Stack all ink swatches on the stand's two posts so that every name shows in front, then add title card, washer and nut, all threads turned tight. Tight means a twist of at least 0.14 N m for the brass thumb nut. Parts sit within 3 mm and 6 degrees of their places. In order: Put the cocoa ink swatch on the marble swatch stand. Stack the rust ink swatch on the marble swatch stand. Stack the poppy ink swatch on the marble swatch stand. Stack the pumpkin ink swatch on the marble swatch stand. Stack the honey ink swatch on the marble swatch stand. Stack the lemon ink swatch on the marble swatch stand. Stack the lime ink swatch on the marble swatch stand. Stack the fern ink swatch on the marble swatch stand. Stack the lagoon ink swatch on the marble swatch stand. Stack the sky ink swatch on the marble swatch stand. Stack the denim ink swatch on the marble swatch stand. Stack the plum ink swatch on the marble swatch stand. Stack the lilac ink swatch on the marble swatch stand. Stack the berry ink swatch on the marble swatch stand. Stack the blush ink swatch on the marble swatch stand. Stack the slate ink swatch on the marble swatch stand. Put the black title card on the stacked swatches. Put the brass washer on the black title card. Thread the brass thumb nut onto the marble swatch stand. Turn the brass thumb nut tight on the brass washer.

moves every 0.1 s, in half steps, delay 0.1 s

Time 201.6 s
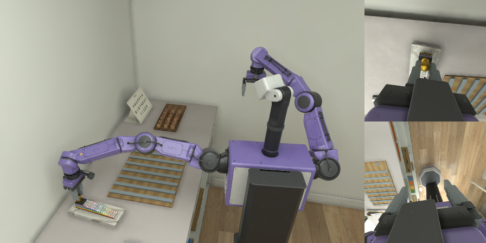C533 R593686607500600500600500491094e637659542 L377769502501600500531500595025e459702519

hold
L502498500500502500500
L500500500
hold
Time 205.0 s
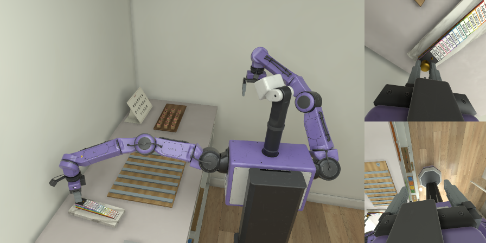C533 R593687607500600500600500491094e637659542 L377772502500600500533500405025e458703518

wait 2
L500502500500454500510e498508506
L500502500500410500507
L500502500500374500500
L500500500500366500500
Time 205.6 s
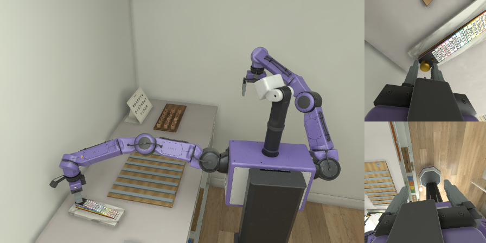C533 R593687607500600500600500491094e637659542 L377772502500600500551500414032e458703519

L502498498500364500500
L502498498500364500500
L500500500500364500500
L500500502500364500500
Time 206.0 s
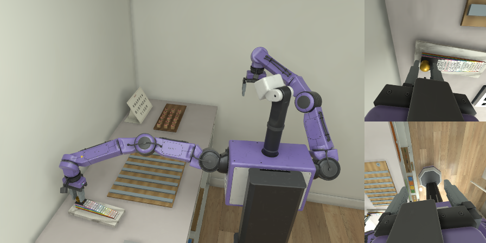C533 R593687607500600500600500491094e637659542 L377772502500600500597500476032e458703519

L500500502500364500500
L500498500500364500500
L500498500500364500500
L502500498500362500500
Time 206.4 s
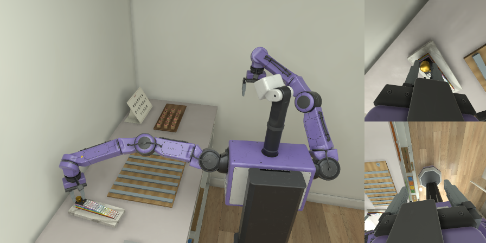C533 R593687608500600500600500491094e637659542 L377772502500600500590500544032e458704519

L502500500500362500500
L500500500500364500500
L500500500500364500500
L500500500500364500500
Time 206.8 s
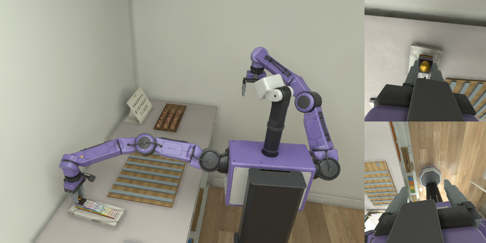C533 R593687608500600500600500491094e637659542 L377772502500600500521500598032e458704519

L500498500500364500500
L500498500500364500500
L500498500500364500500
L500500500500364502500
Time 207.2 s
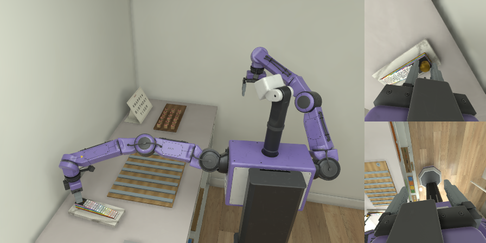C533 R593687608500600500600500491094e637659542 L377772502500600500453500588032e458704519

L500500500500364502500
L502500500500364500500
L502500500500364500500
L502500498500370500500
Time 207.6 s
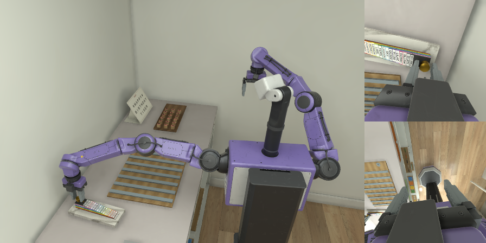C533 R593687608500600500600500491094e637659542 L377772502500600500402500518032e458704519

L500500498500408500500
L500498500500450500500
hold
hold
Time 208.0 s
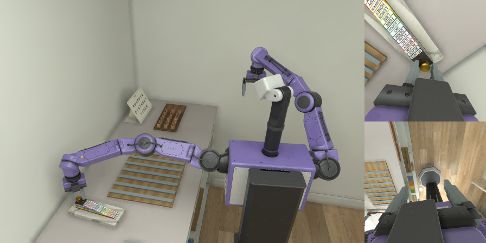C533 R593687608500600500600500491094e637659542 L377772502500600500409500459032e458704519

hold
L500500500500546500490
L500500500500590500500
L500500500500624500500e500504504
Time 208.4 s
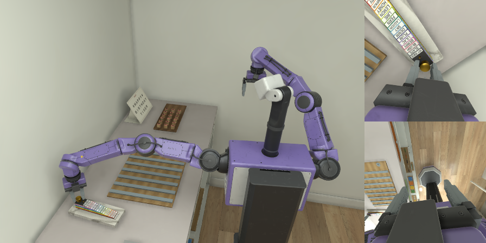C533 R593687608500600500600500491094e637659542 L377772502500600500409500458031e458704519

L500500500500634500500
L500500500500636500495
L500500500502638500500
L500500500502636500500
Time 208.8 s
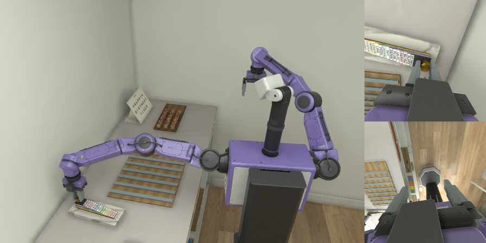C533 R593687608500600500600500491094e637659542 L377772502500600500406500535026e458705520

L500500500500636500500
L500500500500636500500
L500500500500636500500
L500500500500638500500
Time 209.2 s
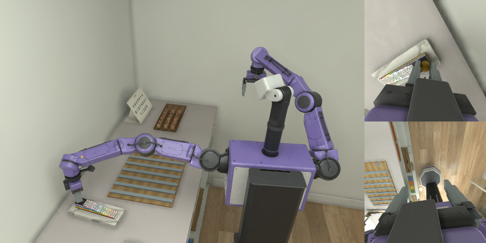C533 R593687607500600500600500491094e637659542 L377772502500600500451500587025e458704519

L500500500500638500500
L500500500500636500500
L500500500500636500500
L500500500500636500500
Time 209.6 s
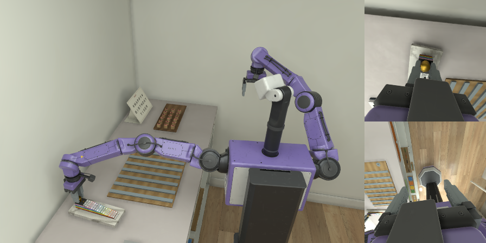C533 R593687608500600500600500491094e637659542 L377772502500600500529500596025e458704519

L500500500500638500500
L500500500500636500500
L500500500500636500500
L500500500500636500500
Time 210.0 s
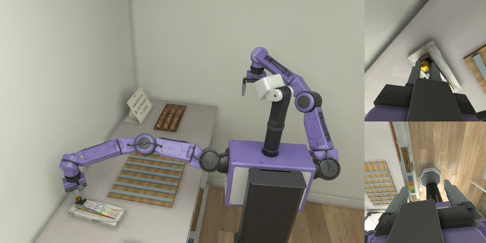C533 R593687608500600500600500491094e637659542 L377772502500600500593500536025e458704519

L500500500500636500500e500502504
L500500500500636500500
L500500500500632500500
L500500500500608500500
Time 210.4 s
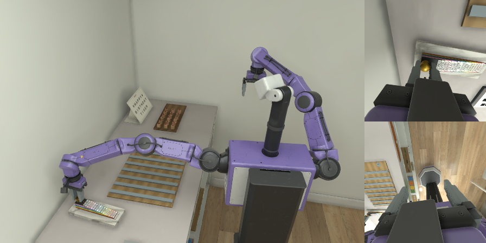C533 R593687607500600500600500491094e637659542 L377772502500600500595500468025e458704519

L500500500500578500500
L500500500500556500500
L500500500500548500500
L500500500500546500500
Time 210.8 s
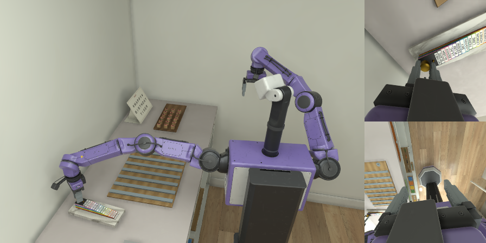C533 R593687607500600500600500491094e637659542 L377773502500600500557500418025e458703519

L500500500500542500500
L500500500500530500500
hold
hold
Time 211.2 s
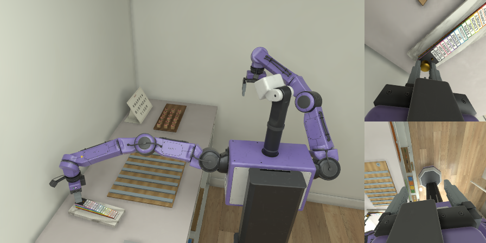C533 R593687608500600500600500491094e637659542 L377773502500600500535500406025e458703519

hold
hold
L500500500500456500510
L500500500500412500507
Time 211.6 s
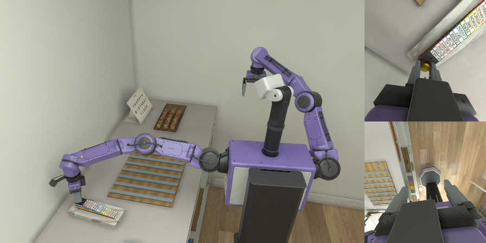C533 R593687608500600500600500491094e637659542 L377773502500600500532500405025e458703519

L502500500500376500500
L502500500500366500500
L502498500500364500500
L500498498500364500500
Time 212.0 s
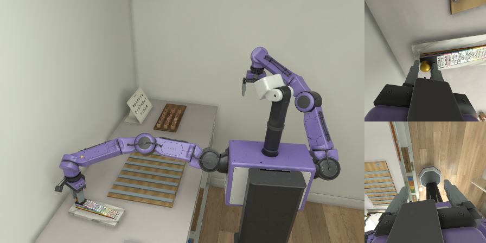C533 R593687608500600500600500491094e637659542 L377773502500600500585500448032e458703519

L500500498500364500500
L500500498500364500500
L500500500500364500500
L502498500500364500500
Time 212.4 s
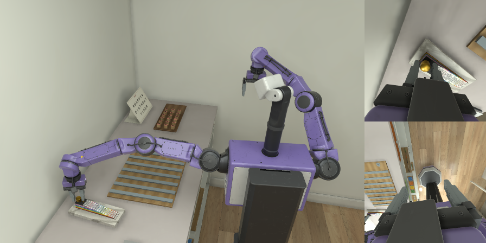C533 R593687608500600500600500491094e637659542 L377773502500600500597500525032e458704519

L502500500500364500500
L502500500502364500500
L500500500502364500500
L500498500500364500500
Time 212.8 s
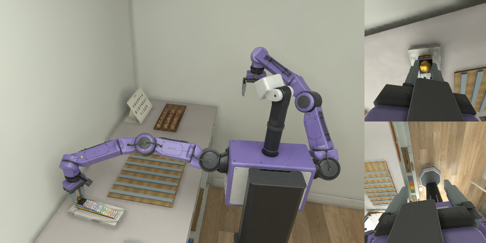C533 R593687608500600500600500491094e637659542 L377773502500600500558500581032e458704519

L500498500500364500500
L500498502500364500500
L500500500500364500500
L500500500500364500500
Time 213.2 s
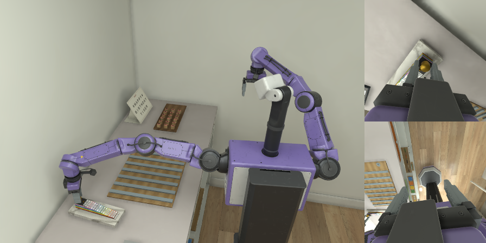C533 R593687608500600500600500491094e637659542 L377772502500600500472500596032e458704519

L500500500500364500500
L500498500500364500500
L502498500500364500500
L502500500500364500500
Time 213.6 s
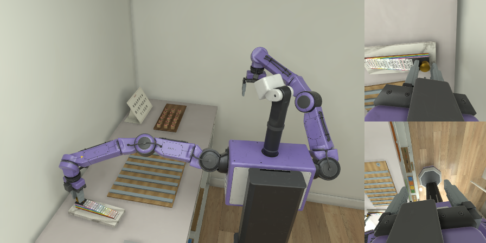C533 R593687607500600500600500491094e637659542 L377773502500600500417500555032e458704519

L500500500500364500500
L500500500500370500500
L500500500500408500500
hold
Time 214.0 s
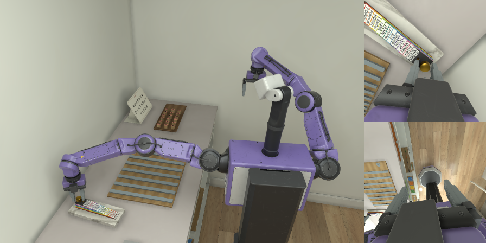C533 R593687608500600500600500491094e637659542 L377773502500600500402500479032e458704519

L500498500500484502500
hold
hold
hold
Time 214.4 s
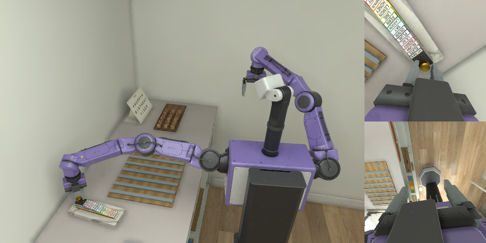C533 R593687608500600500600500491094e637659542 L377772502500600500409500459032e458704519

L500500500500544500489e500506504
L500500500500590500500
L502500500500624500500
L500500500500634500500
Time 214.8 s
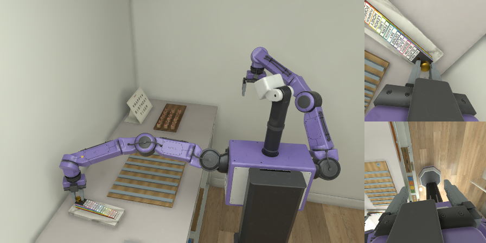C533 R593687608500600500600500491094e637659542 L377772502499600500402500478025e458704520

L500500500500634500500
L500500500500636500495
L500500500500636500500
L500500500500636500500
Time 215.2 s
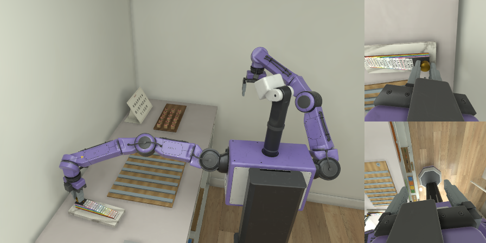C533 R593687608500600500600500491094e637659542 L377772502500600500416500554025e458704519

L500500500500636500500
L500500500500636500500
L500500500500634500500
L500500500500634500500
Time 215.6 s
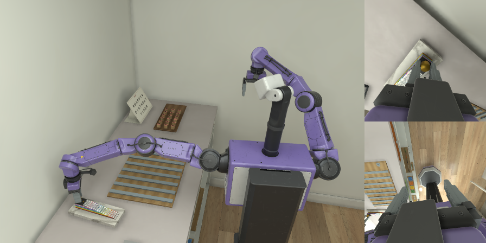C533 R593687608500600500600500491094e637659542 L377773502500600500489500599025e458704519

L500500500500636500500
L500500500500636500500
L500500500500636500500
L500500500500634500500
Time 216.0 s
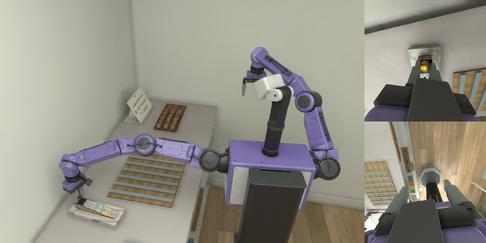C533 R593687608500600500600500491094e637659542 L377773502500600500563500577025e458704518

L500500500500636500500
L500500500500636500500
L500500500500636500500e500502504
L500500500500634500500
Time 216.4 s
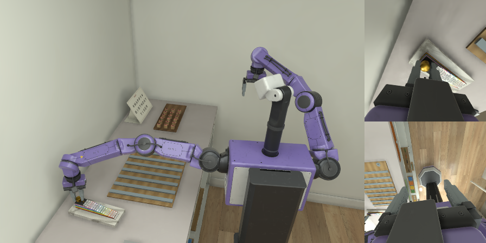C533 R593687608500600500600500491094e637659542 L377773502500600500598500518025e458704518

L500500500500634500500
L500500500500636500500
L500500500500636500500
L500500500500628500500
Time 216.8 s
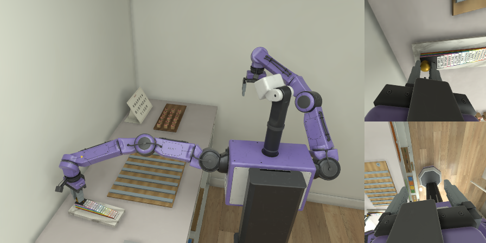C533 R593687608500600500600500491094e637659542 L377773502500600500576500435025e458704519

L500500500500592500500
hold
hold
hold
